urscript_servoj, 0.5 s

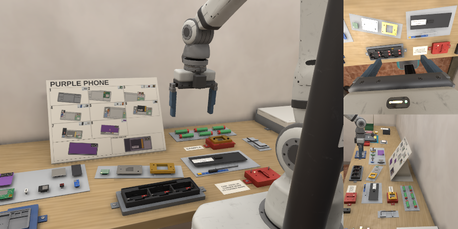R joints -15 3 126 0 51 15, 418 99 1043, 0 0 -100, 0 -100 0, 110. Torso joints 502. Camera -317 445 1299, 89 -34 -32, -34 -94 5
servoj([-0.2696, 0.0556, 2.1961, -0.0001, 0.8900, 0.2696])
rq_move(0)
set_torso([0.502])

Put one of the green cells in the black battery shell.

servoj([-0.2089, 0.0882, 2.1579, 0.0001, 0.8958, 0.2089])
rq_move(74)
